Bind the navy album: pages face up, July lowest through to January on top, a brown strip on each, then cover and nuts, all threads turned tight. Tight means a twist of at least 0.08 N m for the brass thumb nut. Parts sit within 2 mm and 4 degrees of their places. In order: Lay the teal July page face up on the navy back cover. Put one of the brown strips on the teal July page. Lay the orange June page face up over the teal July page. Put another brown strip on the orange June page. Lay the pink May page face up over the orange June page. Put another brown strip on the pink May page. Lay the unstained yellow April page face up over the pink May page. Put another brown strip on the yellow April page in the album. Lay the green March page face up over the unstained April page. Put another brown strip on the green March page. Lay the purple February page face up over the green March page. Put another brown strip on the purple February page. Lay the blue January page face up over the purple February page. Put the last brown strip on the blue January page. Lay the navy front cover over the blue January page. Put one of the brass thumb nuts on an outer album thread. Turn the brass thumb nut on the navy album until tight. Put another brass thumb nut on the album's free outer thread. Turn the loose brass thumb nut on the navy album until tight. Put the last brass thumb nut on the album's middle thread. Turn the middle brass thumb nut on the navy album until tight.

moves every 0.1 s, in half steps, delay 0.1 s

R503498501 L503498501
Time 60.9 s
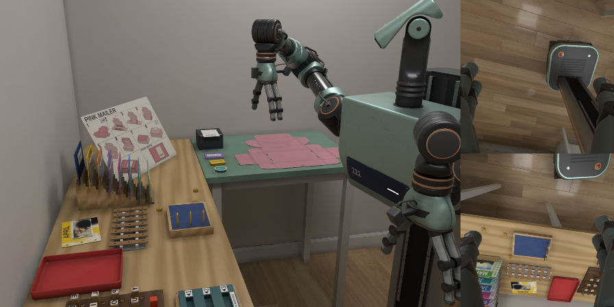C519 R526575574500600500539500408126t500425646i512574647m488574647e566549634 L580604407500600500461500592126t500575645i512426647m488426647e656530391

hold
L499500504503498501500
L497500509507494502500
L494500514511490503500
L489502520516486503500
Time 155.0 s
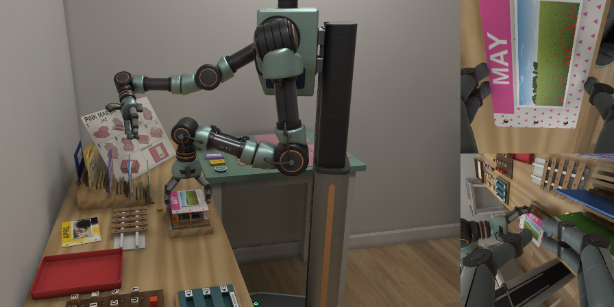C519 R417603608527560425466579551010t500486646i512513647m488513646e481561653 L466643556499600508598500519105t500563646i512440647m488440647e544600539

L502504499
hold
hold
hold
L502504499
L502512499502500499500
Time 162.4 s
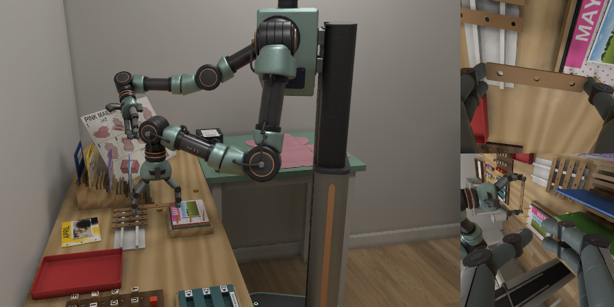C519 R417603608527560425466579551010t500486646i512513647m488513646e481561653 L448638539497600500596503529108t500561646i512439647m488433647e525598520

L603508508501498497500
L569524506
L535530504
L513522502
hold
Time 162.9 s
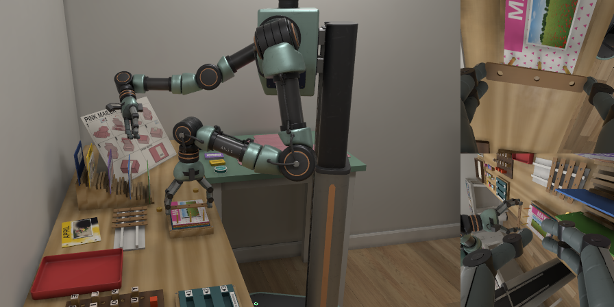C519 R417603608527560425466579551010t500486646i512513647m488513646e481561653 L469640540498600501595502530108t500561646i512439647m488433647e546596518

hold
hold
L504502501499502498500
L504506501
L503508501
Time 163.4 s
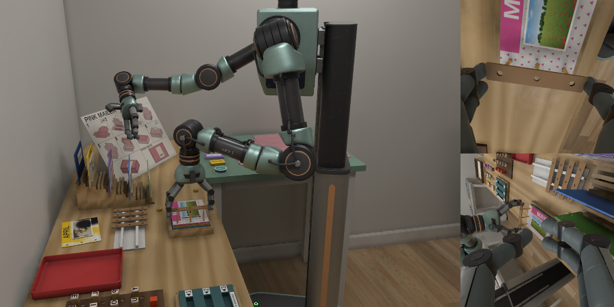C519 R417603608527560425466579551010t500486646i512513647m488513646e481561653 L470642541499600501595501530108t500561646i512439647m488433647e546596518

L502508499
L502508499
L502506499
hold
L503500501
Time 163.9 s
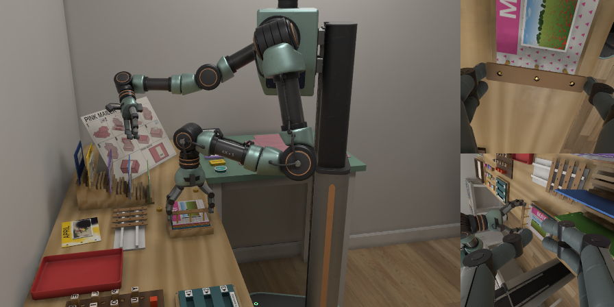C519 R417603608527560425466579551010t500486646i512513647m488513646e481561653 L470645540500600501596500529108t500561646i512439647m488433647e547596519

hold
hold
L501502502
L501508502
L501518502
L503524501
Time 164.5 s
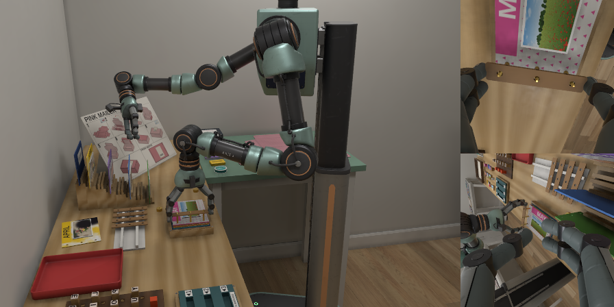C519 R417603608527560425466579551010t500486646i512513647m488513646e481561653 L470646541499600501596500529108t500561646i512439647m488433647e547597520

L503528501
L502524499
L502514499
L503504501
hold
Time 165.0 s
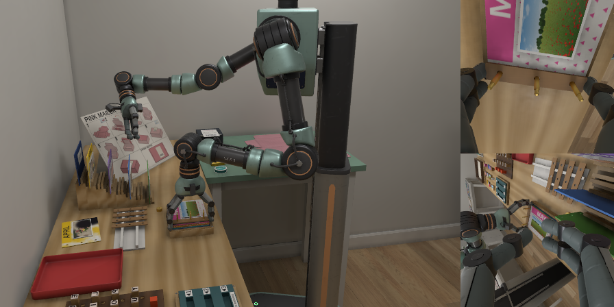C519 R417603608527560425466579551010t500486646i512513647m488513646e481561653 L470652541500600501596500529108t500561646i512439647m488433647e548597521

hold
Lt500495501i500507501
Lt500498500i500502500
Lt500501500i500499500m500499500
Lt500502500i500498500m500497500
Lt500503500i500497500m500497500
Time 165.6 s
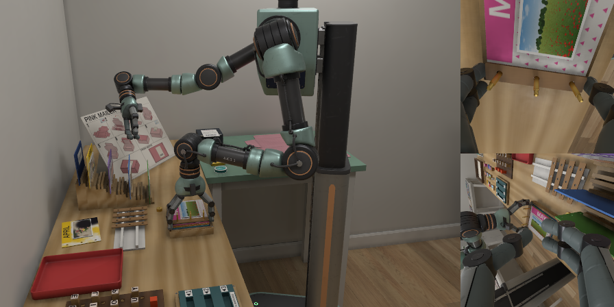C519 R417603608527560425466579551010t500486646i512513647m488513646e481561653 L470652541500600501596500529109t500561646i512437646m488433647e548597522

Lm500499500
Lt500504500i500497500m500503500
L502494499m500503500
L502476499t500503500
L502456499
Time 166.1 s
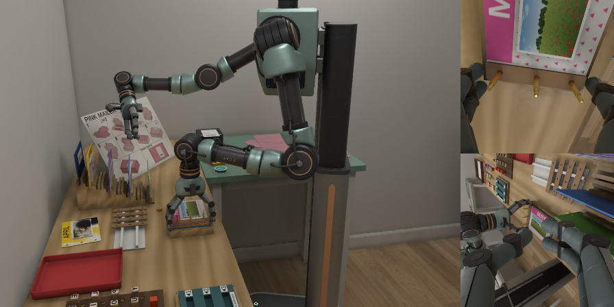C519 R417603608527560425466579551010t500486646i512513647m488513646e481561653 L470652541500600501596500529116t500566646i512433646m488433647e548597522

L501434502t500501500
L501422502
L503432501
L502452499
L502474499
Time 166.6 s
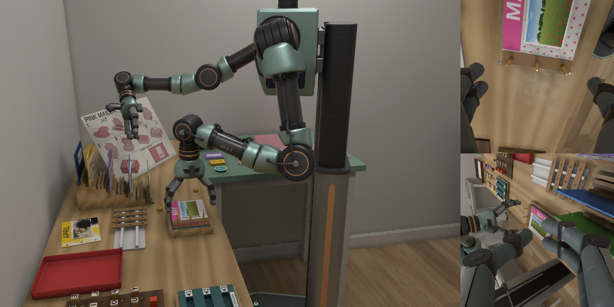C519 R417603608527560425466579551010t500486646i512513647m488513646e481561653 L470637541499600501596501529118t500568645i512433646m488433647e545596517

L502490499
hold
L503498501
B500500501
B501500510
B502501527
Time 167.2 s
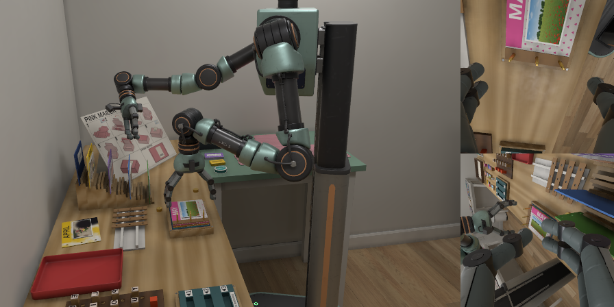C519 R417603608527560425466579551010t500486646i512513647m488513646e481561653 L470634540499600501596500530118t500568645i512433646m488433647e543596516

B504501546
B505501558
B505501563
B504501560
B503501549
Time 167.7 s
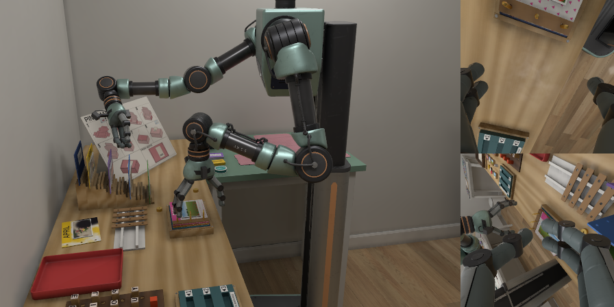C519 R415603582540560431457579544010t500486646i512513647m488513646e471561639 L479634525500600501589500546118t500568645i512433646m488433647e554596514

B503501534
hold
hold
hold
hold
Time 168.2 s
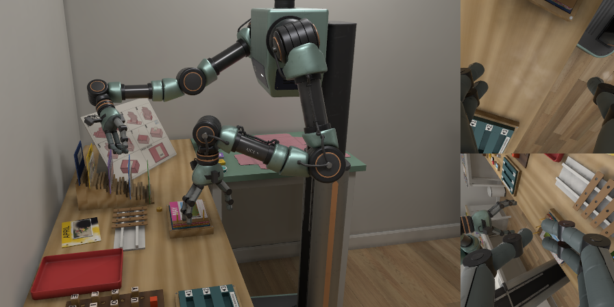C519 R416603570546560435454579541010t500486646i512513647m488513646e466561630 L484634519499600501585500553118t500568645i512433646m488433647e562596514

hold
hold
hold
hold
hold
R489498518504494511500
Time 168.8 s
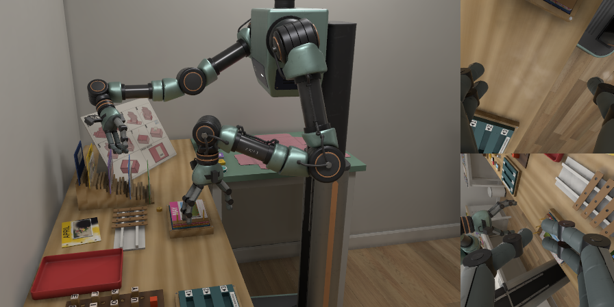C519 R416603570546560435454579540010t500486646i512513647m488513646e466561630 L484634519499600500585500553118t500568645i512433646m488433647e561596514

R475498535508486525500
R458498553511476541500
R447500565514470552500
R441500573516466558500
R442500575517466562500
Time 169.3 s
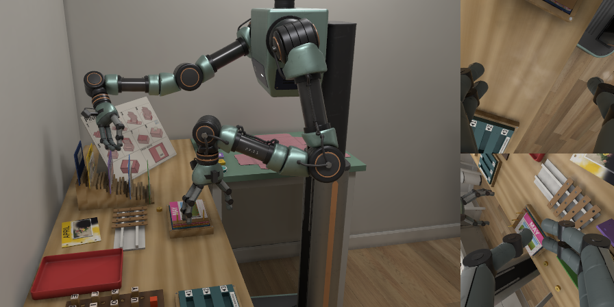C519 R407604580537575445430561537010t500486646i512513647m488513646e463557632 L484634519499600500585500553118t500568645i512433646m488433647e561596514

R443500572516466560500
R443502572519464561500
R443502572519464561500
R445504572517466562500
R445504572516468558500
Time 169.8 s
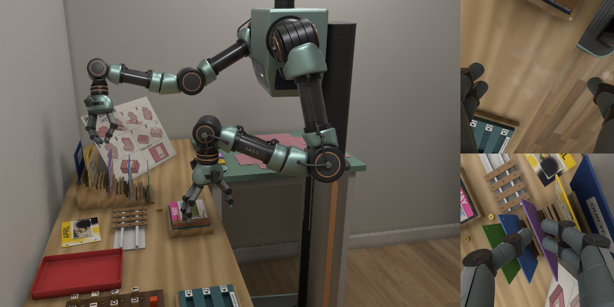C519 R391605599504594466402510515010t500486646i512513647m488513646e465563635 L484634519499600500585500553118t500568645i512433646m488433647e561596514

R448504569516470552500
R458502555513476542500
R473502536509484529500
R487500519505492515500
hold
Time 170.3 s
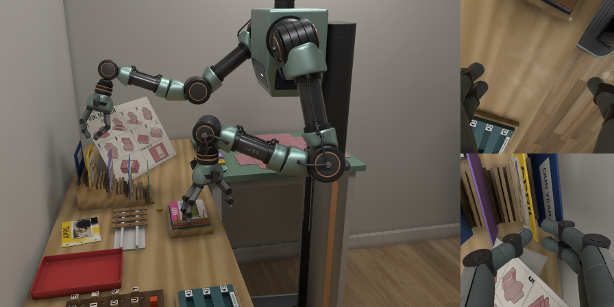C519 R378606614474593474405470491010t500486646i512513647m488513646e470572640 L484634519499600500585500553118t500568645i512433646m488433647e561596514

hold
hold
R503512497
R503526495498500501500
R502532493
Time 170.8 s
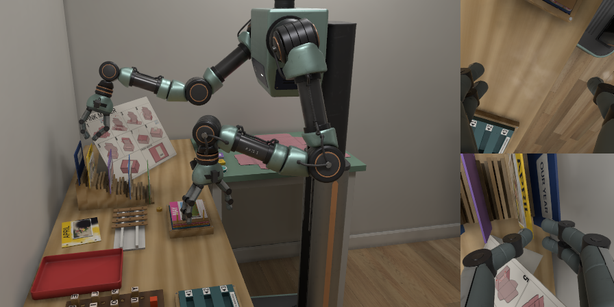C519 R377607615470592475406467489010t500486646i512513647m488513646e471572641 L484634519499600500585500553118t500568645i512433646m488433647e561596514

R503528495
R505526496
R504522499
R502512499
hold
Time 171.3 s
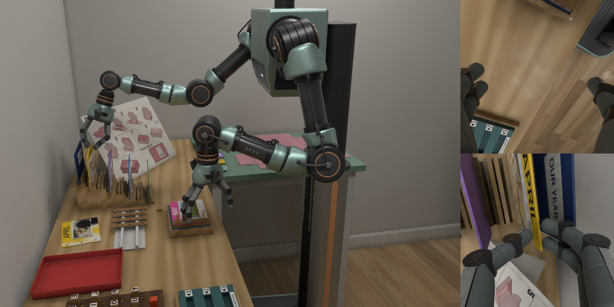C519 R377615614470592474406466489010t500486646i512513647m488513646e472574640 L484634519499600500585500553118t500568645i512433646m488433647e561596514

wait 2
Rt500506500i500494500m500496500
hold
Ri500494500m500496501
Rt500505499i500495499m500495500
Rt500501499i500499499m500495500
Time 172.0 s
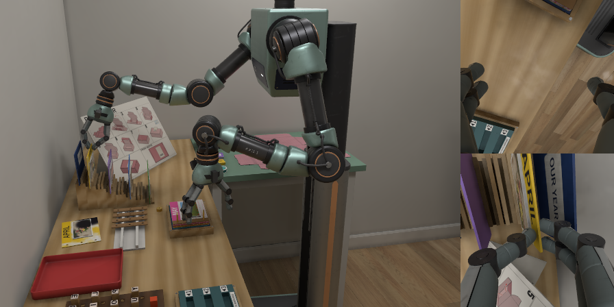C519 R377615614470592474407466489002t500490646i512509647m488510646e472574640 L484634519499600500585500553118t500568645i512433646m488433647e561596514

Rt500505498i500495498m500497498
R503496501499500498500t500512494i500490495m500492496
R503492501501500496500t500520490i500484493m500487493
R501490502501498491500t500521489i500483492m500486493
R500488500503498489500t500519489
R498484501504496486500m500486493
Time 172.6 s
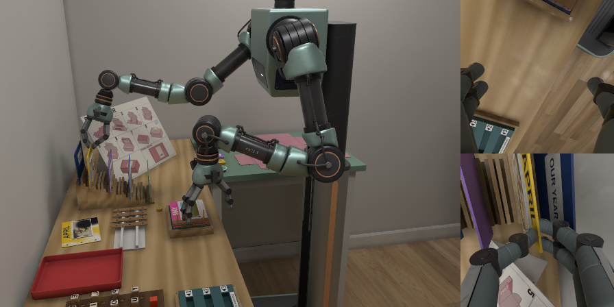C519 R377615614473593474405470488000t500493645i512507647m488507646e471572640 L484634519499600500585500553118t500568645i512433646m488433647e561596514

R500480500505496482500
R501464502499496477500t500518490
R499442504489496478500
R500418506476496482500
R502402506465496488500
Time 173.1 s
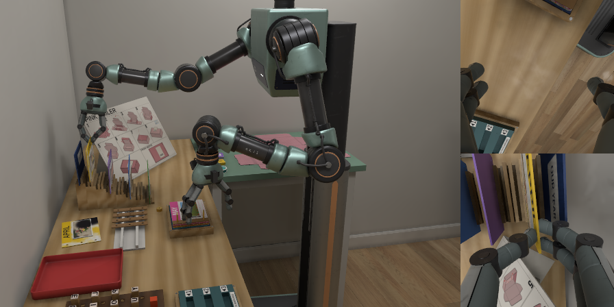C519 R376607614490596473402486485000t500493645i512507647m488507646e461558641 L484634519499600500585500553118t500568645i512433646m488433647e561596514

R502404508464498492500
R502424508471500494500
R503454503482500495500
R504480499491500499500
R504494499
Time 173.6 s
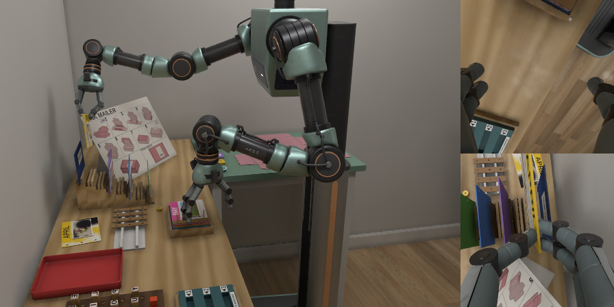C519 R376587614497586450401489487000t500493645i512507647m488507646e456550649 L484633519499600500585500553118t500568645i512433646m488433647e562596514

hold
hold
R517504488501506489500 L482490510501512504500
R535512470501514475500 L458482519503526510500
R554524450498522461500 L430474530507540515500
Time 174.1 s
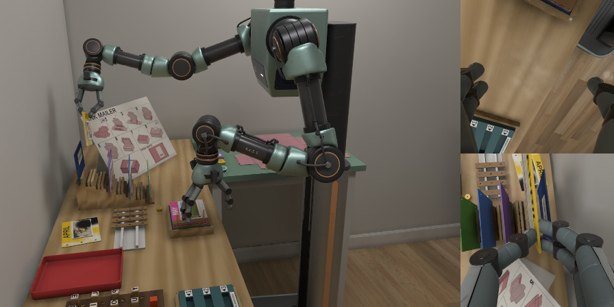C519 R377587613499586449401492488000t500493645i512507647m488507646e457550649 L483633520499600501586501551118t500568645i512433646m488433647e560597515

R565532438500528452500 L411470536508552519500
R573536431500532446500 L400464542509560522500
R578540428499534442500 L396462543510564524500
R580542427498534440500 L396462543510566526500
R582546426500534439500 L394462543510568526500
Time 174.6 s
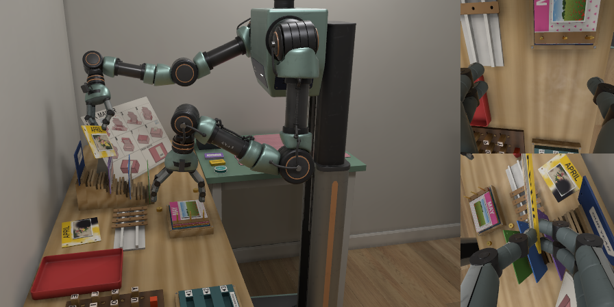C519 R394596598522581446407534513000t500493645i512507647m488507646e460556641 L460625529485598512599514508118t500568645i512433646m488433647e541600526

R582548426500534439500 L394462543510566526500
R579548430499534442500 L396464543510564524500
R575548433499532444500 L400464542511562522500
R569546439499530450500 L407466539509556522500
R553534454499522463500 L430474530507540517500
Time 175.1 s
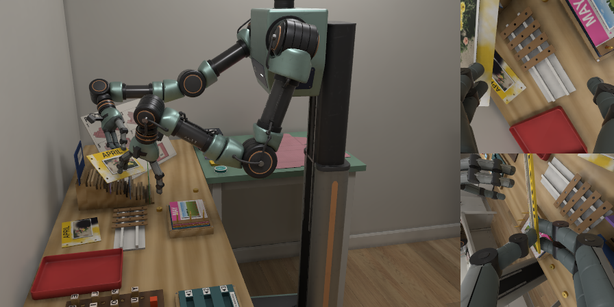C519 R412607580542565437440572535000t500493645i512507647m488507646e467565634 L434617540478593531585534459118t500568645i512433646m488433647e517596529

R539524471498516473500 L452482521504528511500
R521508485500508485500 L476488512502514508500
R511502496 L495494506501504504500
hold
L504498499
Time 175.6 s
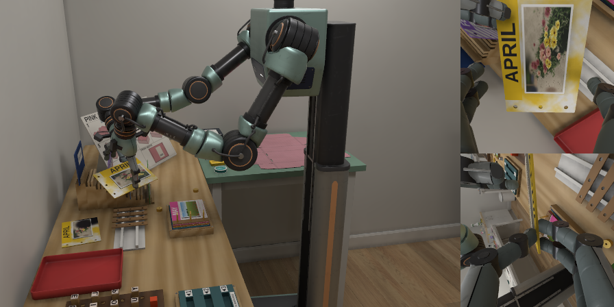C519 R422614571547553430466584542000t500493645i512507647m488507646e471569632 L420612546478588541566545440118t500568645i512433646m488433647e506592529

L502502499
L501516504501496497500
L501532510501492496500
L500536513501492497500
Ri500483492m500488495 L498528513
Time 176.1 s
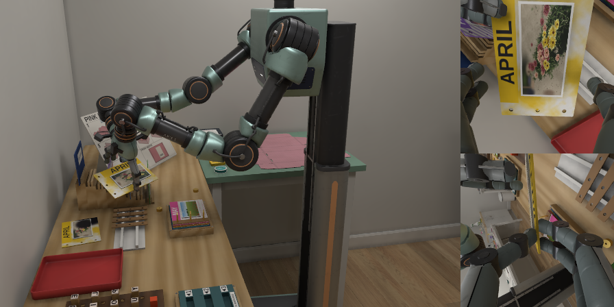C519 R422614571547554430466584542000t500493645i512507647m488507646e471569632 L420615546478588541568544441118t500568645i512433646m488433647e507592530

L499516509
hold
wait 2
Lt500495500i500506501m500505500
hold
Li500506500
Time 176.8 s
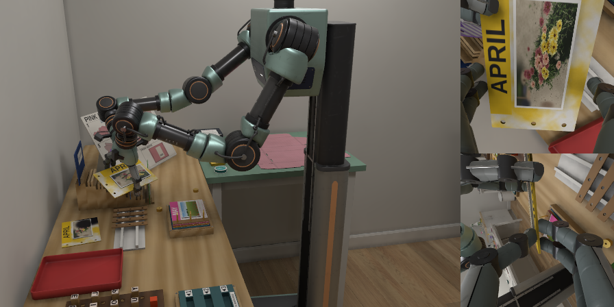C519 R422614571547554430466584542000t500493645i512507647m488507646e471569632 L419620548478588541570544443118t500568645i512433646m488433647e508593532

Lt500498500i500505500m500504500
Lt500498500i500499500m500505500
Lt500503500i500499500
Lt500498501i500504501m500501501
Lt500494502i500507501m500503501
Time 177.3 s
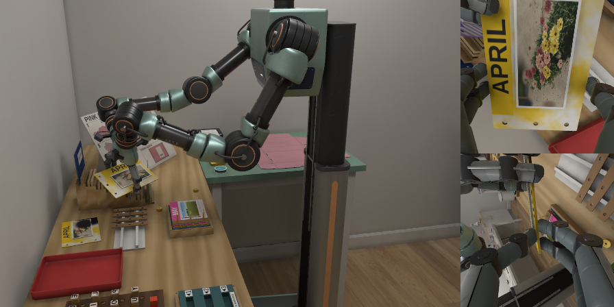C519 R422614571548554430466584542000t500493645i512506647m488507646e471569632 L419620548478588541570544443108t500563645i512438646m488440647e508593532

Lt500490502i500509501m500506501
Lm500507501
Lt500491501i500509501m500508501
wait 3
Rt500510495i500491496m500493497
Rt500501500i500499500m500499500
Rt500499500i500502500m500502500
Rt500498500i500503500m500503500
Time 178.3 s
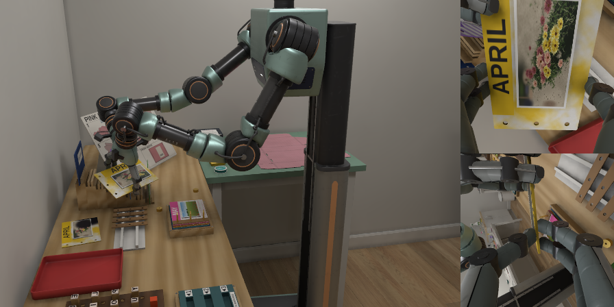C519 R422614571548554430466584542000t500492645i512506647m488507646e471569632 L419620548478588541570544443105t500563646i512440647m488441647e508593532

Rt500497499i500504499m500504499
Rt500496500i500504500m500504500
Rt500497500i500504500m500503500
Rt500498500
R498492507t500498500 L504498499
R491484518 L506502494
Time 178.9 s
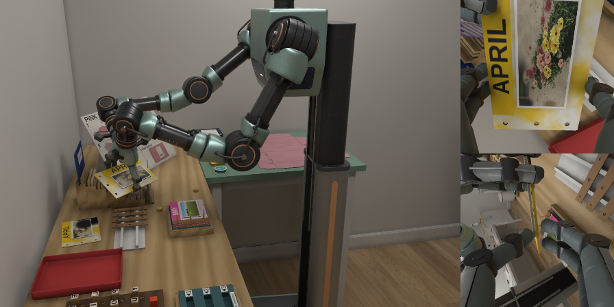C519 R422614571547554430466584542008t500487645i512513647m488513646e471569632 L419620548478588541570544443105t500563646i512440647m488441647e508593532

R487478525m500500501 L508506491
R489480526 L508506491
R491484519 L508502493
R497490509 L506500498
hold
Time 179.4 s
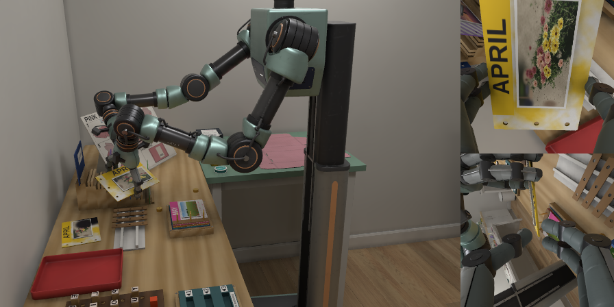C519 R419610576547554430466584542010t500486645i512513647m488513647e468567635 L421621546478588541570544443105t500563646i512440647m488441647e510594530

hold
hold
B499499495
B497497481
L503496501 B493495462
B491493449
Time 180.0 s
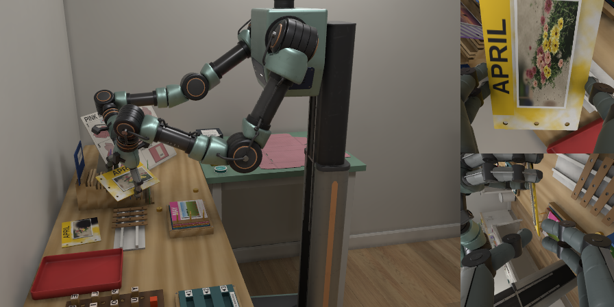C519 R418610578546554429467584542010t500486645i512513647m488513647e469567637 L420622549479588542568544442105t500563646i512440647m488441647e509594532

B490492448
B492493456
B495496474
hold
hold
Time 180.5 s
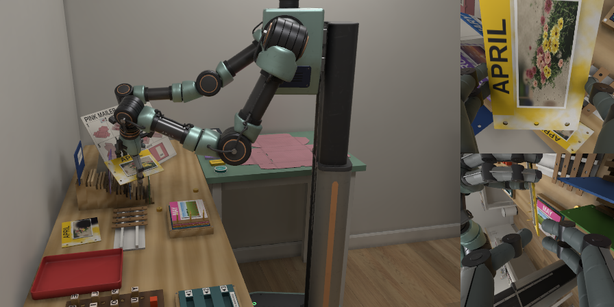C519 R422610605534553423474585546010t500486645i512513647m488513647e481567653 L419621575485589544559544432105t500563646i512440647m488441647e503594543

hold
hold
hold
R506496506499498503500 L508496504500498500500
R505502511500492513500 L520502496499490496500
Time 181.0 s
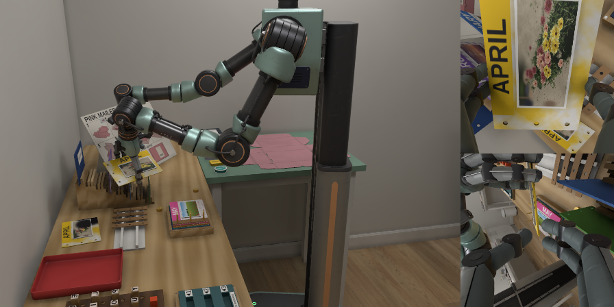C519 R421610603535554423474584547010t500486645i512513647m488513647e480567653 L418622574485588544559544432105t500563646i512440647m488441647e503594543

R503510516501484523500 L536510487495480491500
R504516526501476537500 L558518478493466485500
R504520534501468550500 L574522475490456482500
R506522540501464556500 L586526473489450478500
R507522542501462558500 L590526472489448478500
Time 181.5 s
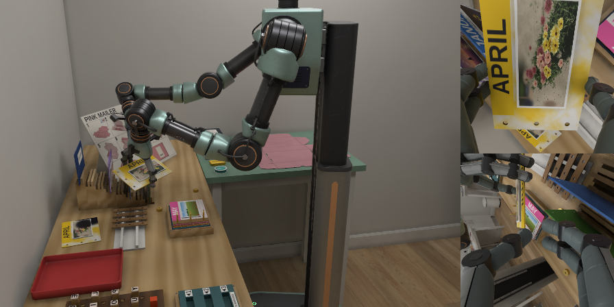C519 R421614609532562429446574540010t500486645i512513647m488513647e482570654 L429625570484592537576535445105t500563646i512440647m488441647e514598543

R504524541501460558500 L589528470490446476500
R504526541502460560500 L589530468488444476500
R504524539501462558500 L587528469488446476500
R506526540502460560500 L589528470488444476500
R506524538501462556500 L582528473491450478500
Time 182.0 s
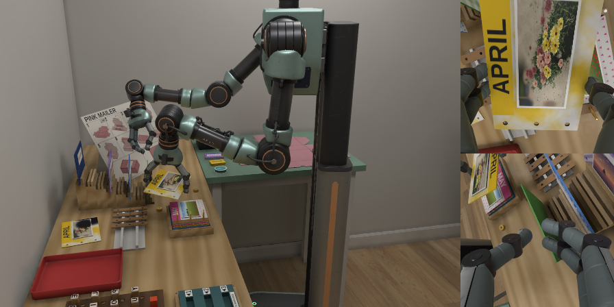C519 R422620619520576438410539518010t500486645i512513647m488513647e491579655 L450632563489597522597516482105t500563646i512440647m488441647e534601545

R505522536501466550500 L570528476492458481500
R503516529502474539500 L545530484494474487500
R502512518502482527500 L520530492496488493500
R501506510500492515500 L508520498
hold
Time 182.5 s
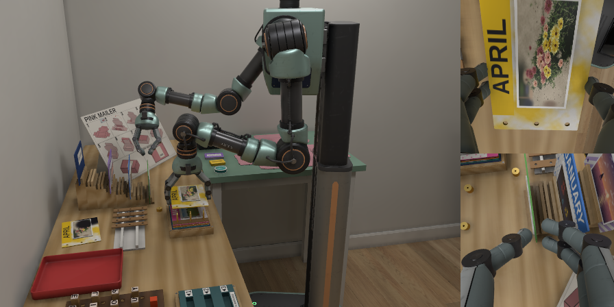C519 R422626627503582442401496490010t500486645i512513647m488513647e500586658 L467640557498599513599500517105t500563646i512440647m488441647e545600545

R502498499500500500500
R504498499
hold
hold
L500498500
L499498498
